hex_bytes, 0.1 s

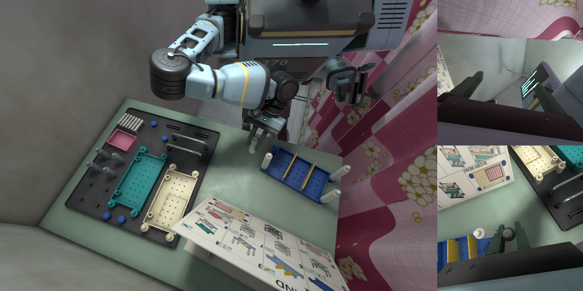R 95 616 319, -33 82 -46, -82 -1 57, 21. L 463 518 479, -25 -80 -54, 10 -58 81, 110. Base. Camera 741, -3 89 46, 100 3 0

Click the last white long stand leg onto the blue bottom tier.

74A73E787800800800FFF800800800800800800000800800800
